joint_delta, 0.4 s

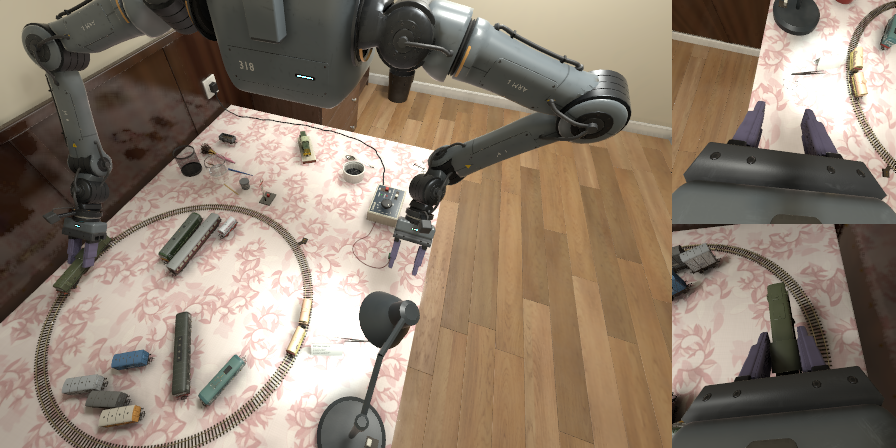R joints 50 69 -119 78 25 -7 -91, 460 -526 93, 73 5 -68, 12 -99 5, 38. L joints 6 83 -104 130 58 -30 -127, 202 361 173, 64 -1 -77, 0 -100 0, 52. Torso joints 644. Base. Camera 645 324 871, -58 -20 -79, -34 94 1

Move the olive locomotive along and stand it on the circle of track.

R502496501497500491492463 B500500500
